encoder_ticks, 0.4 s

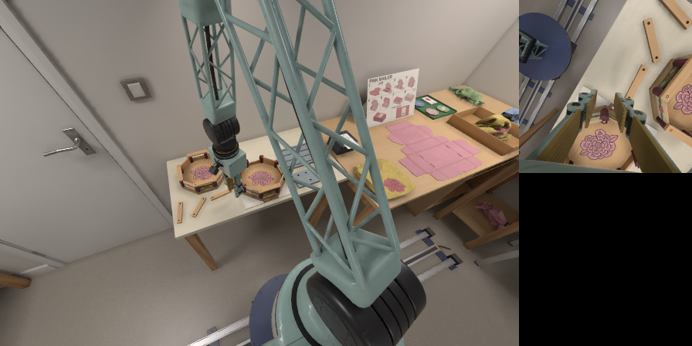R joints -13 37 137 -6 7 -95, 537 114 103, 0 -1 -100, 91 41 -1, 38. Torso joints 163. Camera 51 182 807, 59 -23 -78, -36 -93 0
1898,2468,3605,1977,2123,966,38,163

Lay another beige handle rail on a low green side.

1790,2502,3536,2052,2154,815,38,163
